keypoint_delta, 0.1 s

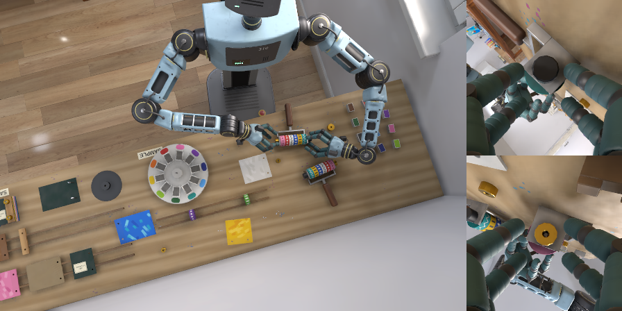R 168 1118 203, 82 56 -14, -8 35 93, 34, tips 19 -25 131, 19 25 131, -19 25 131, -19 -25 131. L 326 1117 199, -84 43 34, 6 69 -72, 34, tips 19 25 131, 19 -25 131, -19 -25 131, -19 25 131. Base. Camera 1164, 0 99 12, 100 0 0

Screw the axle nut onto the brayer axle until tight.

R509508518502472475503497473t500500500i500500500m500500500r500500500 L499501499501503500500495504t500500500i500500500m500500500r500500500 B500500500
